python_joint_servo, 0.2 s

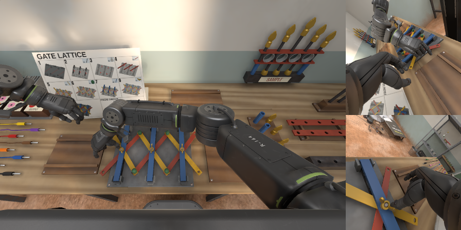R joints 62 -14 -90 67 89 -57 -47, 337 254 48, 0 1 -100, -50 87 1, 47, tips 14 1 105, 12 83 105, 5 37 62, -9 34 55, -18 33 50. L joints 98 81 -112 98 127 -69 -85, 414 363 150, 0 0 -100, 0 100 0, 20, tips 13 -23 104, 20 -56 105, 6 -56 105, -8 -34 56, -18 -33 50. Torso joints 739. Base. Head 0 55. Camera 125 4 598, 57 0 -82, 0 -100 0
right.servo_j([1.087, -0.239, -1.577, 1.165, 1.558, -0.998, -0.827])
right.gripper.move(0.047)
right.move_thumb(0.014, 0.001, 0.105)
right.move_index(0.012, 0.083, 0.105)
right.move_middle(0.005, 0.037, 0.062)
right.move_ring(-0.009, 0.034, 0.055)
right.move_little(-0.018, 0.033, 0.050)
left.servo_j([1.713, 1.417, -1.951, 1.712, 2.216, -1.202, -1.479])
left.gripper.move(0.020)
left.move_thumb(0.013, -0.023, 0.104)
left.move_index(0.020, -0.056, 0.105)
left.move_middle(0.006, -0.056, 0.105)
left.move_ring(-0.008, -0.034, 0.056)
left.move_little(-0.018, -0.033, 0.050)
torso.move(0.739)
base.move(0.000, 0.000, 0.000)
head.move(0.000, 0.959)

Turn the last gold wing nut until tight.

right.servo_j([1.088, -0.186, -1.575, 1.225, 1.555, -1.002, -0.821])
right.gripper.move(0.052)
right.move_thumb(0.011, -0.005, 0.103)
right.move_little(-0.018, 0.032, 0.049)
left.servo_j([1.714, 1.417, -1.950, 1.713, 2.215, -1.202, -1.477])
left.move_little(-0.017, -0.033, 0.050)
